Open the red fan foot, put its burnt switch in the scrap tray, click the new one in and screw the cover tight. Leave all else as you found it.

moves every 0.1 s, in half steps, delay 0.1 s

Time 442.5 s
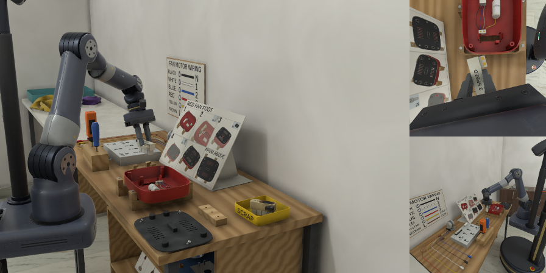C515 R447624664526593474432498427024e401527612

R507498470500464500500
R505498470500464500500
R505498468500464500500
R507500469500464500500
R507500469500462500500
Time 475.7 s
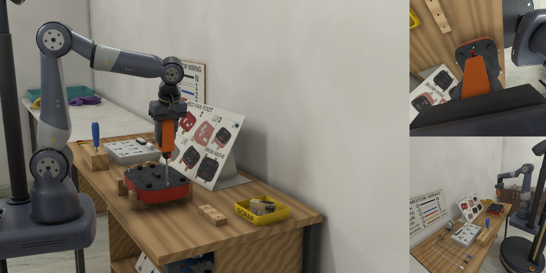C515 R470601602487596523412499452042e397520578

hold
R497518501
hold
hold
R501518498
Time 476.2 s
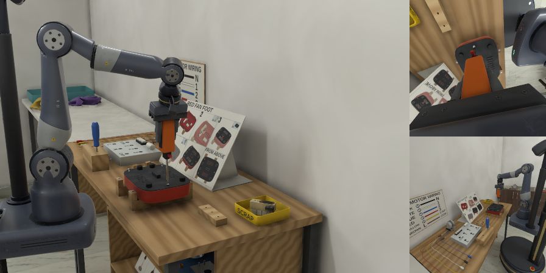C515 R470602601488597523412500452042e397520578

hold
hold
hold
hold
hold
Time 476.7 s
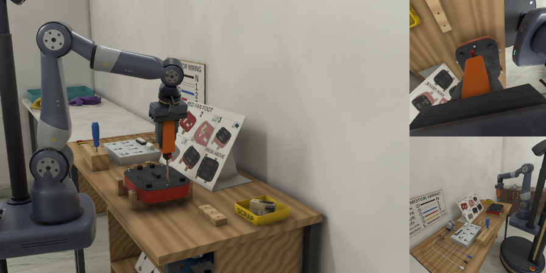C515 R470602601487597523412500452042e397520578

hold
R499510502
hold
hold
R499512502
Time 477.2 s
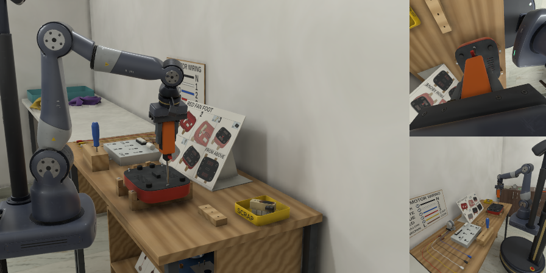C515 R470603601487597522412499452042e397520578

R499516502
hold
hold
hold
hold
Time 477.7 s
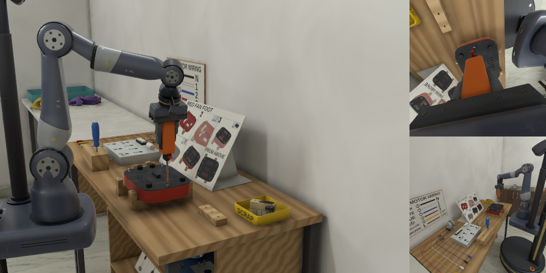C515 R470603601487597522413499450042e398520578

hold
R500506500502500501500
R499494502502496501500
R497476503502496501500
R491458507
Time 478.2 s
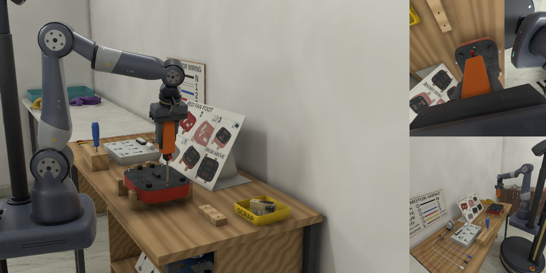C515 R470601602486597522414499449042e397520578

R472462524
R452476544500502500500
R437490556
R430496562502502501500
R432498564502502501500
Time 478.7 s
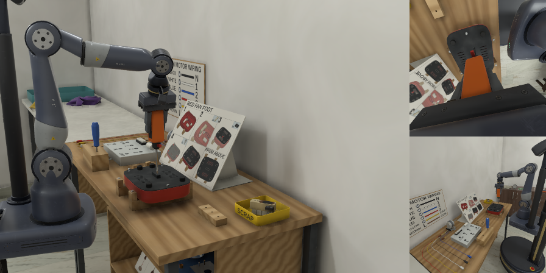C515 R459596612487597522414500449042e389519577

R432498564502504501500
R430498564
R433498561500502500500
R441498555500502500500
R451498546502502501500
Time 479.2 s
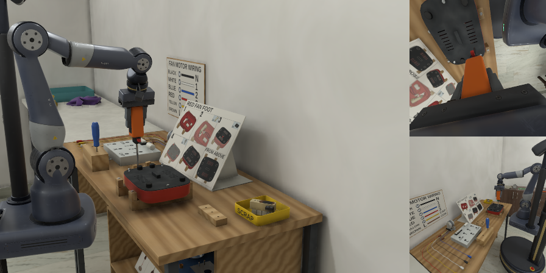C515 R439596631488597522412500452042e378520571

R462498535
R472498524
R487498512
R497498503
hold
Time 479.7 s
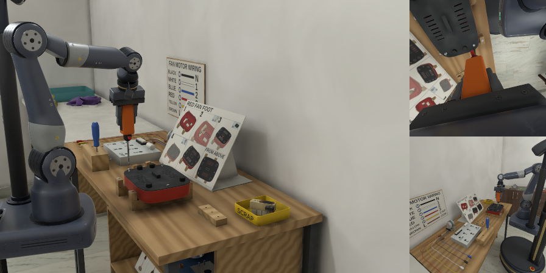C515 R433596637487597523412500452042e378520570

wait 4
R501510496
R502520494
R501522496500498500500
R501518498
R501512498
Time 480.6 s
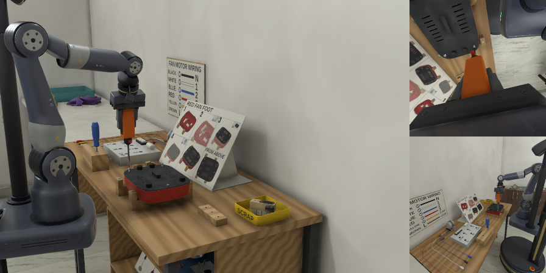C515 R433600637487597523413500451042e379520571

R500510500
R500514500
R500516500
hold
hold
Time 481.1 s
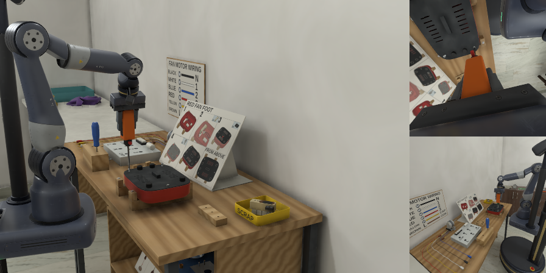C515 R433601637487597523413500451042e379520571

R502516501
R500518500
hold
R500518500
hold
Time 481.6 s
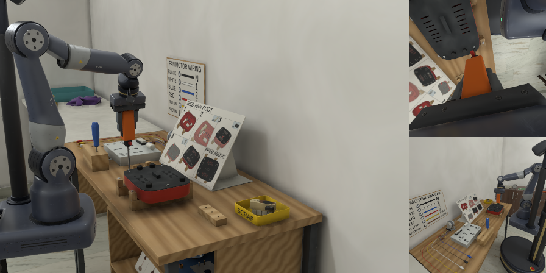C515 R433601637487597523413500451042e379520571

hold
R500518500
hold
hold
R500518500
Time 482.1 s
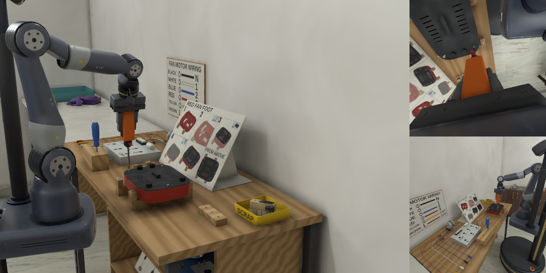C515 R433601637487597523413500451042e379520571

hold
R500518500
hold
hold
R500518500
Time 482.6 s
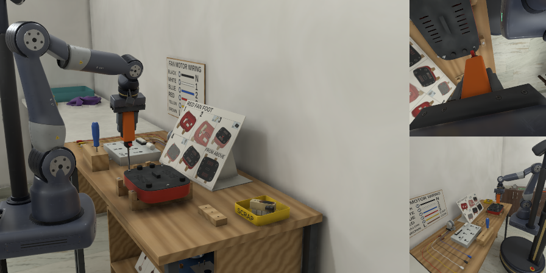C515 R433602637487597523413500451042e380520571

hold
hold
hold
hold
hold
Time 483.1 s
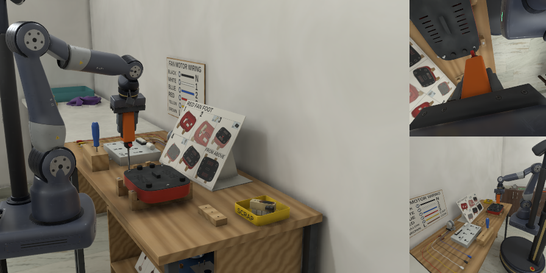C515 R433602637487597523413500451042e380520571

hold
hold
R502514501
R502516501
hold
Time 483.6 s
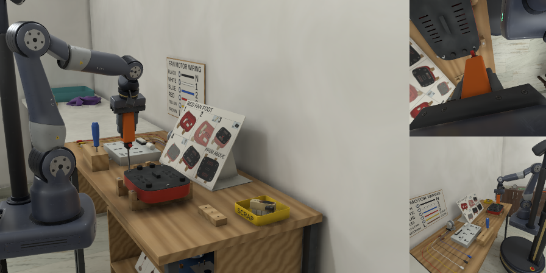C515 R433603637487597522413500450042e380520571

hold
R500506500500500500500
R500494500500496500500
R504476501
R511458506
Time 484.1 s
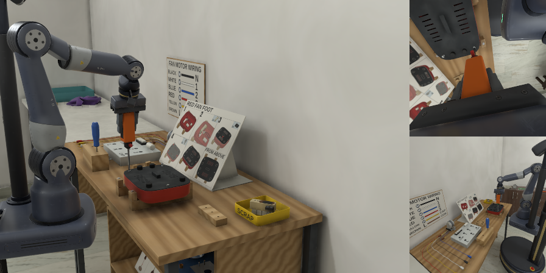C515 R433602637486597522415499448042e380520571

R534464517
R560480533500502500500
R578492543500504500500
R582496545500506500500
R575498540
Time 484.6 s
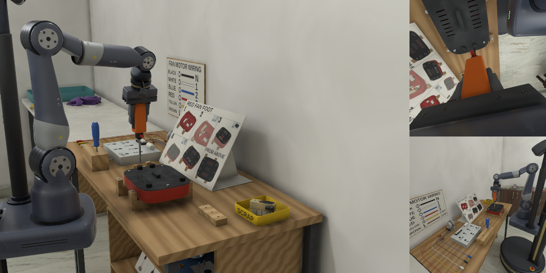C515 R448596645486597522414499450042e393520582

R562500533501502498500
R547498524501502498500
R534498517501502498500
R518498509
hold
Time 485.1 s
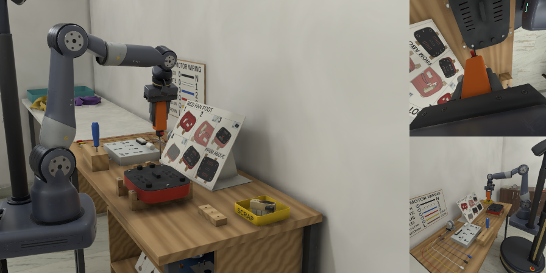C515 R462596652487597522413500452042e403521589

hold
hold
hold
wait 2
R499508497500502500500
R499518496
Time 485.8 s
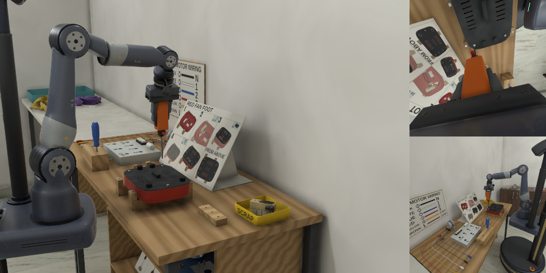C515 R462597653488597522412500452042e403521589

R499520496
R499518497
R499514497
R498510499
R500510500
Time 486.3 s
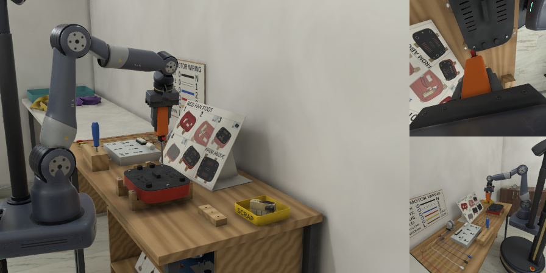C515 R462601652488597522412500452042e403522590

R500512500
hold
hold
R500514500
R500516500
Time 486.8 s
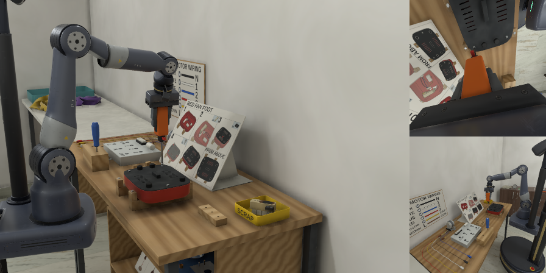C515 R462601652488597522412500452042e403522590

R500518500
hold
R500518500
R500518500
R500518500
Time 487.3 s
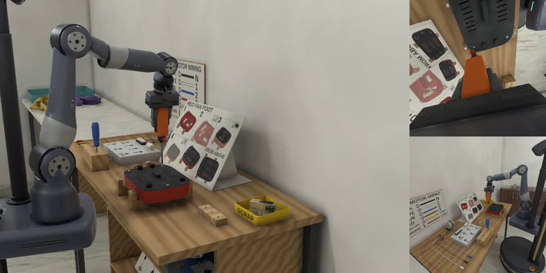C515 R462602652488597522412500452042e404522590

hold
R500518500
hold
R500518500
hold
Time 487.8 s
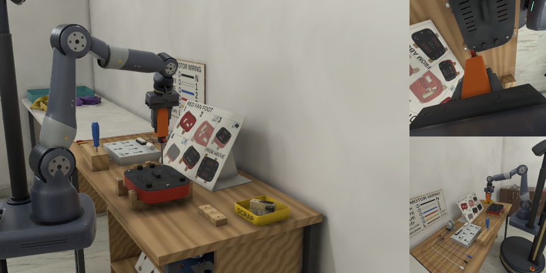C515 R462602652488597522412500452042e404522590

R500518500
hold
R500518500
hold
hold
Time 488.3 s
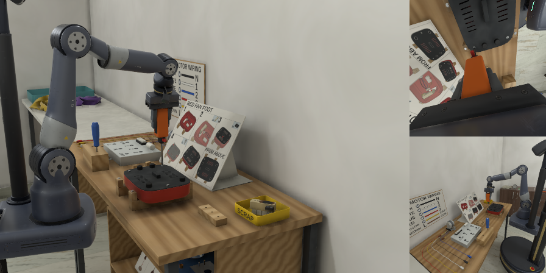C515 R462603652488597522412500452042e404522590

hold
R500516500
hold
hold
hold
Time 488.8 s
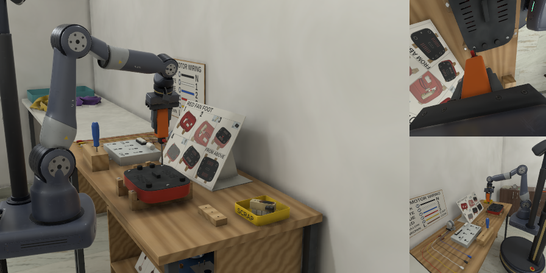C515 R462603652487597522412500452042e404522590

R500516500
hold
hold
R500506500500500500500
R500494500502496501500
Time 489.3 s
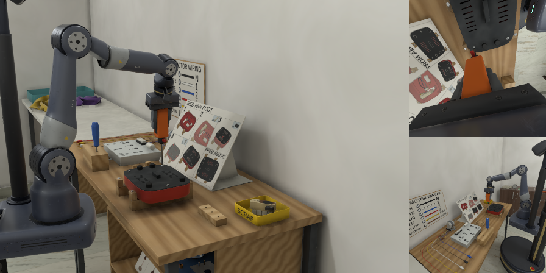C515 R461603652487597522413500450042e404522590

R496474499504496501500
R492454499508498503500
R473458505514502507500
R455476511523502513500
R446490512528502517500
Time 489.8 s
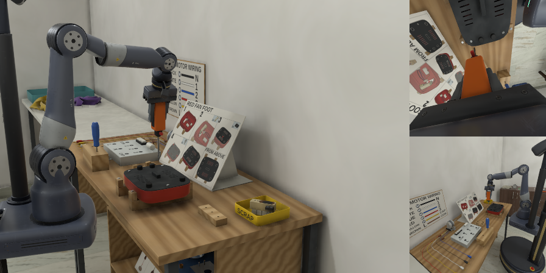C515 R456596654482593532414500449042e400521587

R447500510530502517500
R449514507532500518500
R454528504532500518500
R467554498530502517500
R480578491528502517500
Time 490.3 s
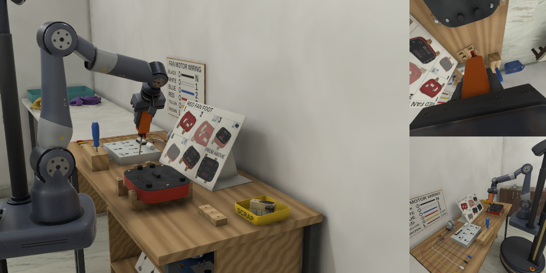C515 R443602656469576557413501451042e397520583

R497590484524502515500
R508588477521502512500
R510572478
R509552482
R506532483500500500500
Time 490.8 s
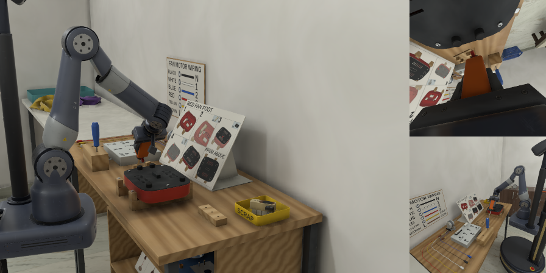C515 R444623652464563568412501452042e413524589

R506518483
R507510486
R507508488
R503504491
hold
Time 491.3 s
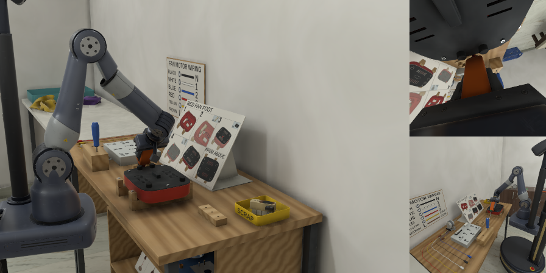C515 R446627649463563569412501452042e416525589

hold
R491476512497500501500
R482452525496504501500
R478426524493516502500
R480410514490528505500
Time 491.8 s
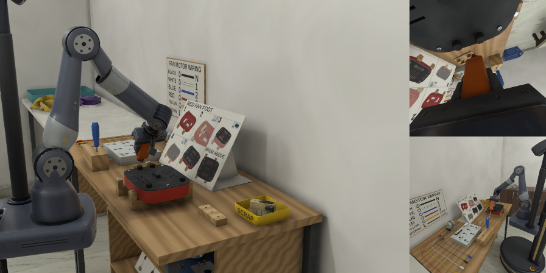C515 R443618653467565568410498457042e406522586

R475406516488534504500
R465414526488534504500
R455434541487532506500
R447452553489532507500
R444470560489534507500
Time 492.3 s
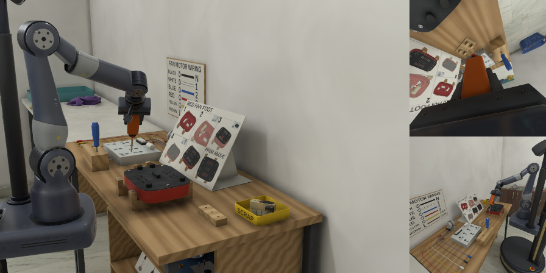C515 R433598663486573567401491488042e383519574

R444480560486534508500
R448486562486534508500
R452486561487534506500
R451488563487534506500
R453488564487534506500
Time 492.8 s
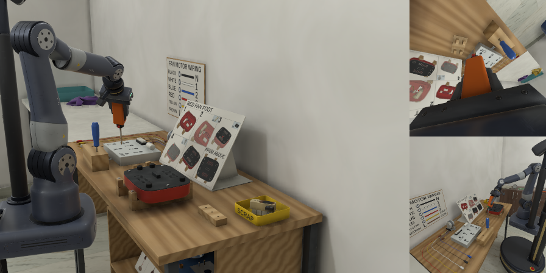C515 R419595680502581558403487522042e385519572

R455488564487534506500
R458486563487534506500
R457488565486534508500
R457488565488534509500
R457490565487534506500
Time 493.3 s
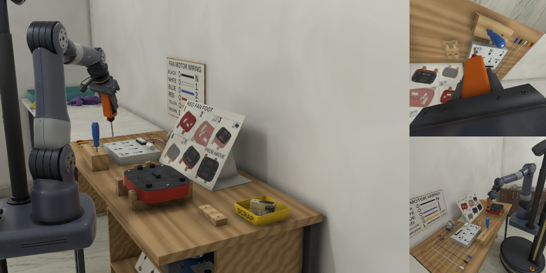C515 R407592699515588544416488552042e388520590

R456492567487534506500
R454496566487534506500
R450498567487534506500
R446506565488534504500
R443516562488532504500
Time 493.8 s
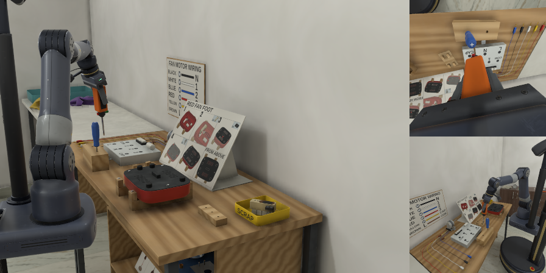C515 R394592718522594526438493578042e385529618

R445528557488530504500
R451536546490528505500
R468536529492522504500
R483530513494516504500
R492516504
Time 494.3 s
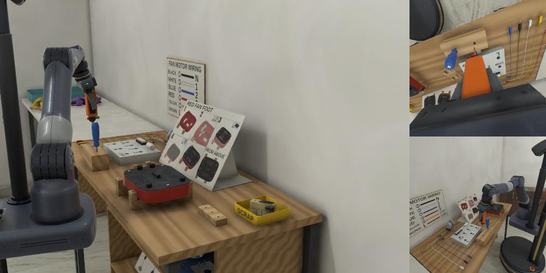C515 R383602729524597511458500591042e379542637

hold
R501496498500500500500
hold
hold
hold
hold
